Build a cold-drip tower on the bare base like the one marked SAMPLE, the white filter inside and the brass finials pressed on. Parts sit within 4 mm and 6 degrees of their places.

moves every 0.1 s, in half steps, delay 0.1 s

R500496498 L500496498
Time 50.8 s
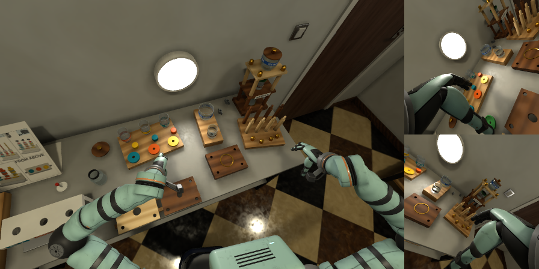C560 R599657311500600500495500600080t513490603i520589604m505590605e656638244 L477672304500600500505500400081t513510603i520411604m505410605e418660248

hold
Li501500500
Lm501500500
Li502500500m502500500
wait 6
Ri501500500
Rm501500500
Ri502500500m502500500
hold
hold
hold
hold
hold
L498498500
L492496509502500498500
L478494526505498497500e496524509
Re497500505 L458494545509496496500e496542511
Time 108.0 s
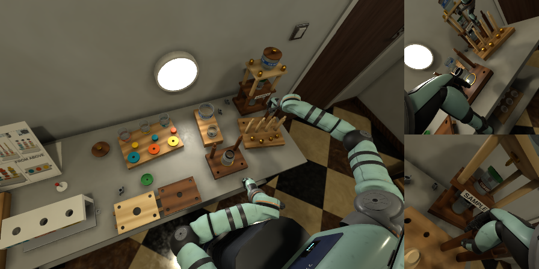C560 R610709408500600500498500600013t513526604i520549605m505555605e661653330 L564708296500600500519500402060t513510603i513411604m505463566e499673246

hold
hold
Lm500500499
R500486497
R499464496
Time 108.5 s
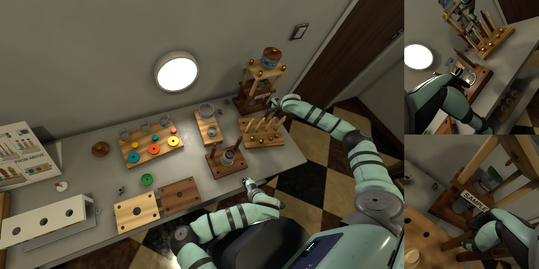C560 R610709408500600500498500600013t513526604i520549605m505555605e661653330 L564708296500600500519500402061t513511603i513411603m505463563e499673246

R499440496
R500422497
R500410497
R499396496t501511497i499495498
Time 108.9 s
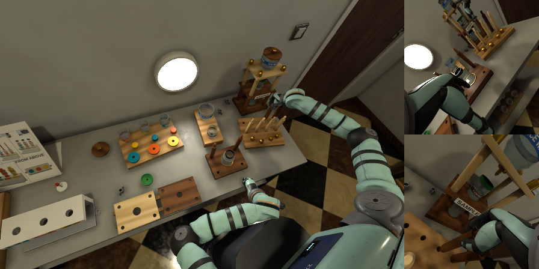C560 R610695408500600500498500600013t513526604i520549605m505555605e663646331 L564708296500600500519500402061t513511603i513411603m505463562e499673246

R499390493t501512497i499494498m500494498
R494390489499496499500t501514496i499493497m500493497
R487394476499490499500
R477406455500482500500m500492497
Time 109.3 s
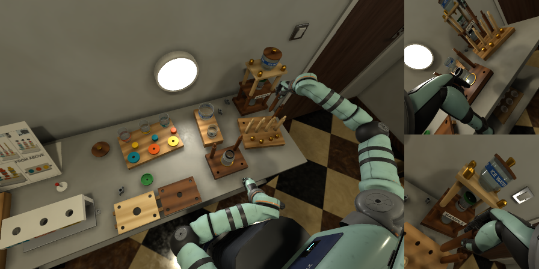C560 R609672407500600500496500600013t513526604i520549605m505555605e664636332 L564708296500600500519500402061t513511603i513411603m505463562e499673246

R465426435500474500500
R455452420500468500500
R450474411500464500500
R450490409497462500500
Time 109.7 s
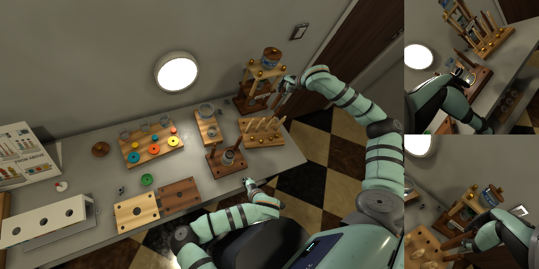C560 R601659392500600501475499597012t513526604i520548605m505554605e669630330 L564708296500600500519500402061t513511603i513411603m505463562e499673246

R450496409497462500500
R448498410499462501500
R450500409499462501500
R450500409497462500500
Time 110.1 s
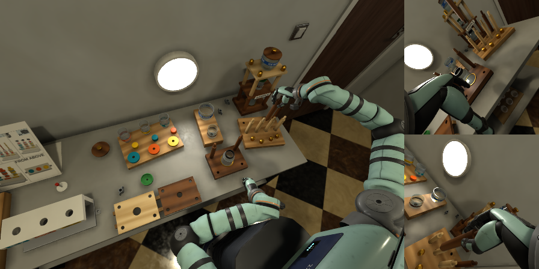C560 R590658373500600501449499586012t513526604i520548605m505554605e671630328 L564708296500600500519500402061t513511603i513411603m505463562e499673246

R448498407497462500500
R448500407499462501500
R448510410499462501500
R450528411497464500500
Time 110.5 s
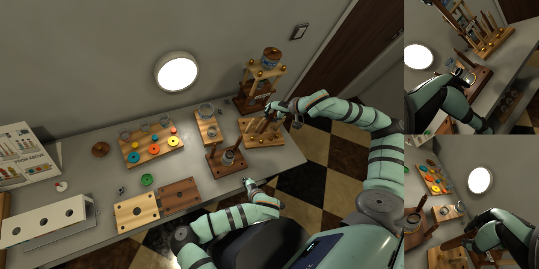C560 R579659353500600501427500568012t513526604i520548605m505554605e667631330 L564708296500600500519500402061t513511603i513411603m505463562e499673247

R457550421497468500500
R467572439499476501500
R478590459499484501500
R490600479500492500500t501513496i499496498m499493497
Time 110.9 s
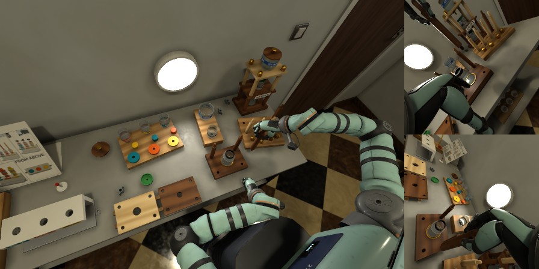C560 R570672339500600500414500551012t513526604i520548605m505554605e663643332 L564708296500600500519500402061t513511603i513411603m505463562e499673247

R496600490500496500500t501511497i499496499m500494498
R499586493t501513496m500493497
R501566496t502514495i499494498m500492497
R500542497
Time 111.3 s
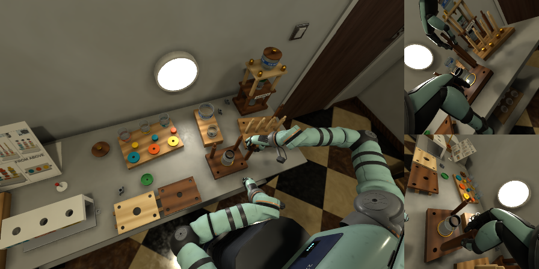C560 R570695337501600500413501549012t513526604i520549605m505555605e664655328 L564708297500600500519500402061t513511603i513411603m505463562e499673247

R500522497t501509498i499496499m500494498
R500510497i499497499
hold
hold
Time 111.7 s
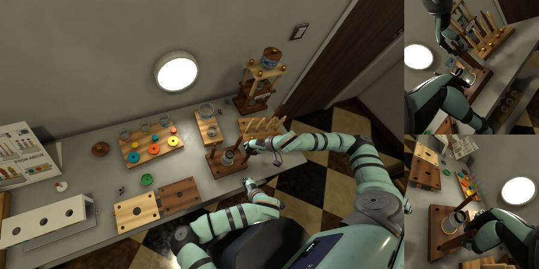C560 R570698337500600500413500549013t513526604i520549605m505555605e664657327 L564708296500600500519500402061t513511603i513411603m505463562e499673247

Rt501508497i499497499m500495498
Rt500507498i499498499m500496498
Rt500506498
Rt500508498m500495498
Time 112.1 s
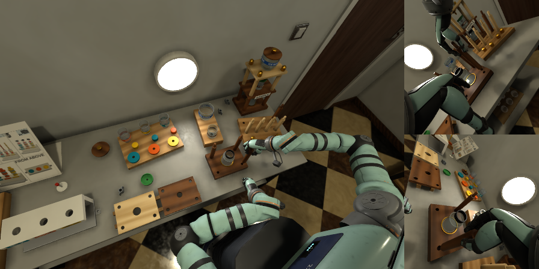C560 R570698337500600500413500549013t513526604i520549605m505555605e664657327 L564708296500600500519500402061t513511603i513411603m505463562e499673247

Rt501509497i499496499
Rt501510497m500494498
R500498497
R499508496
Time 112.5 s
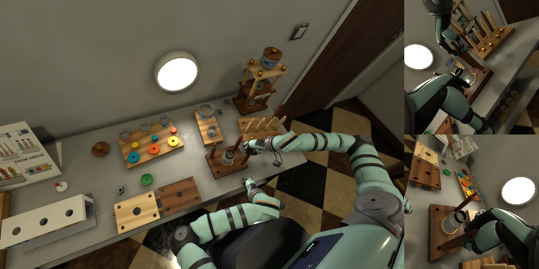C560 R570698337500600500413500549013t513526604i520549605m505555605e664657327 L564708296500600500519500402061t513511603i513411603m505463562e499673247

R496518493
R496520496
R497514497
R499512496
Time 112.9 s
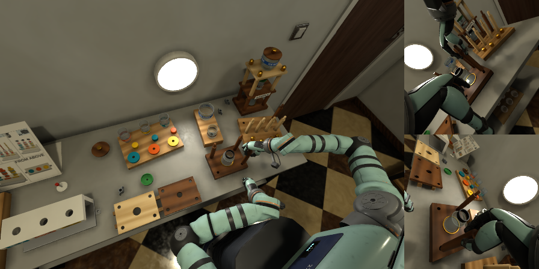C560 R569703337500600500413501549013t513526604i520549605m505555605e664660326 L564708296500600500519500402061t513511603i513411603m505463562e499673247

R501514496
R501514496
R500512497
R499506496
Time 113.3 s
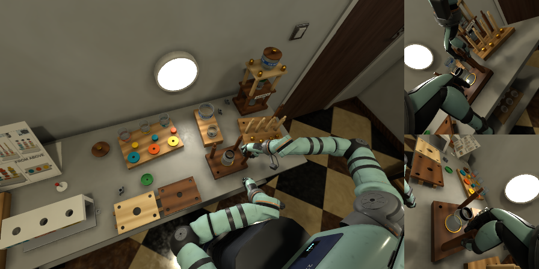C560 R569706336500600500413501549013t513526604i520549605m505555605e664662325 L564708296500600500519500402061t513511603i513411603m505463562e499673247

R499502496
R500500497
hold
Rt501511497m499493498
Rt501513496i499495498
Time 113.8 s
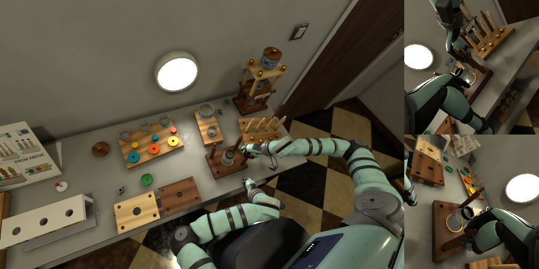C560 R569707336500600500413500549013t513526604i520549605m505555605e664663325 L564708296500600500519500402061t513511603i513411603m505463562e499673247

Rt501514495i499494498m499492497
Rm500492497
Rt501508498i499497499m500495498
Rt500501500i499500500m500499500
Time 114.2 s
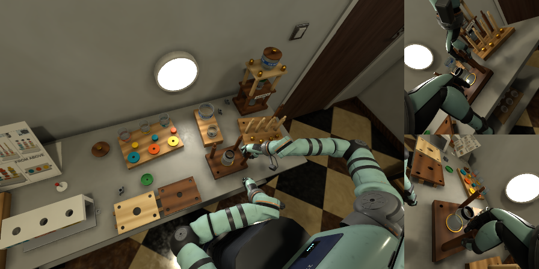C560 R569707336500600500413500549012t513527604i520548605m504555605e664663325 L564708296500600500519500402061t513511603i513411603m505463562e499673247

Rt500499500i500501500m500501500
Rt500498500i500502500m500502500
Rt500498500i500503500m500502500
Rt500498500i500503500m500503500
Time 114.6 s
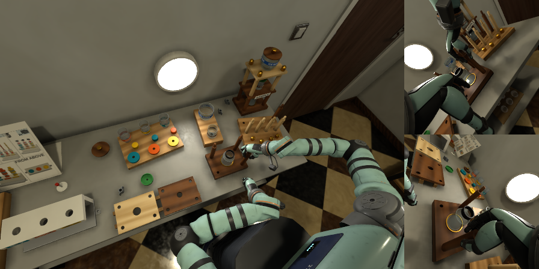C560 R569707336500600500413500549017t513524604i520551605m504557605e664663325 L564708296500600500519500402061t513511603i513411603m505463562e499673247

Rt500493500i500511500m500507500
Rt500491500i500513500m501508500
Rm501505500
Rt500495500
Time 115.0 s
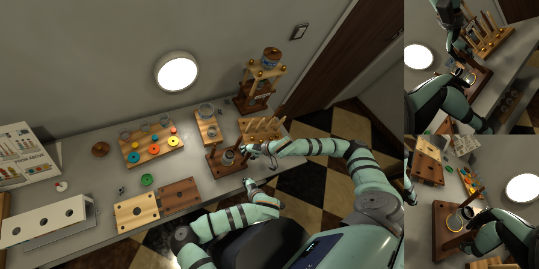C560 R569707336500600500413500549035t513516604i520563605m505564605e664663325 L564708296500600500519500402061t513511603i513411603m505463562e499673247

hold
hold
hold
hold
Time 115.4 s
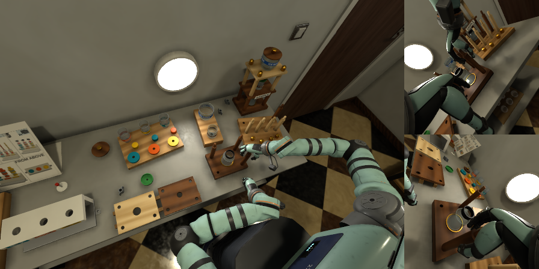C560 R569707336500600500413500549037t513514604i520564605m505564605e664663325 L564708296500600500519500402061t513511603i513411603m505463562e499673247

hold
hold
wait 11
R500472497t500496500i500504500m500504500
R500444497t500495500i500505500m500505500e499476510
